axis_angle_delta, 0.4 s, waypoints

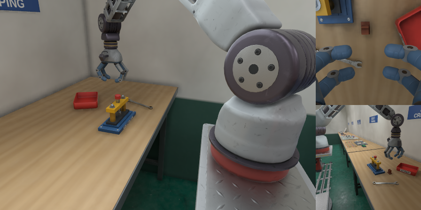R 783 -429 138, 0 0 -100, 100 -1 0, 42, tips 18 -29 131, 18 29 131, -18 29 131, -18 -29 131. Base. Camera 369 401 416, 21 -89 -40, -97 -24 4

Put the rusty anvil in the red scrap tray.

position: -0.6 0.0 -8.5; rotation: 0.33 0.80 -0.50 0.1; gripper: 4.1; thumb: 0.0 0.0 0.0; index: 0.0 0.0 0.0; middle: 0.0 0.0 0.0; ring: 0.0 0.0 0.0
base: 0.0 0.0 0.0
